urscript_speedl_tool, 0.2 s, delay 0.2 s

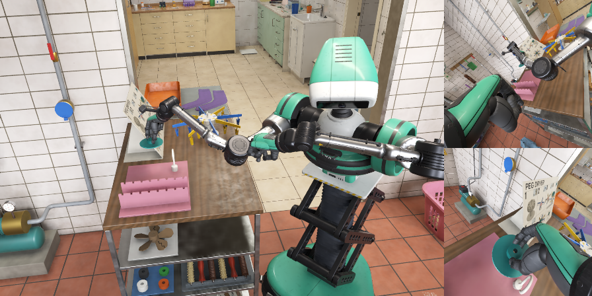R -334 728 1384, -22 97 -11, -49 -1 87, 28, tips 15 25 124, 24 69 126, 6 68 125, -10 42 56, -22 42 52. L 96 602 980, -26 93 25, 69 36 -63, 0, tips 21 -44 80, 17 -48 124, 6 -44 74, -10 -40 66, -22 -39 60. Base. Camera 907, -2 49 87, 100 4 0

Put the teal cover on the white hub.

speedl(in_tool([-0.217, -0.026, -0.062, 0.07, -0.01, -0.32]), a=5) # right
rq_move(221) # right
set_thumb([0.000, 0.000, 0.000]) # right
set_index([0.000, 0.000, 0.000]) # right
set_middle([0.000, 0.000, 0.000]) # right
set_ring([0.000, 0.000, 0.000]) # right
set_little([0.000, 0.000, 0.000]) # right
speedl(in_tool([0.000, 0.000, 0.000, 0.00, 0.00, 0.00]), a=5) # left
rq_move(255) # left
set_thumb([0.000, 0.000, 0.000]) # left
set_index([0.000, 0.000, 0.000]) # left
set_middle([0.000, 0.000, 0.000]) # left
set_ring([0.000, 0.000, 0.000]) # left
set_little([0.000, 0.000, 0.000]) # left
set_base([0.000, 0.000, 0.00])
